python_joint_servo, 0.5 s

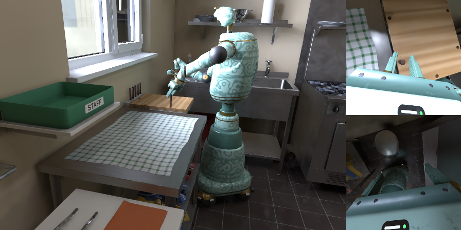R joints 29 -14 15 95 93 155 97, 465 -242 900, 0 0 -100, 0 -100 0, 110. L joints 26 94 -52 133 61 -40 44, 377 343 979, 51 -24 -82, -41 -91 0, 31. Torso joints 394. Base. Camera -38 1885 1413, 23 -91 -34, -97 -26 3
right.servo_j([0.513, -0.247, 0.253, 1.659, 1.631, 2.700, 1.697])
right.gripper.move(0.110)
left.servo_j([0.450, 1.633, -0.903, 2.317, 1.066, -0.700, 0.773])
left.gripper.move(0.031)
torso.move(0.394)
base.move(0.000, 0.000, 0.000)

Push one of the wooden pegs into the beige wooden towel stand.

left.servo_j([0.522, 1.560, -0.729, 2.313, 1.523, -1.161, 0.728])
left.gripper.move(0.013)
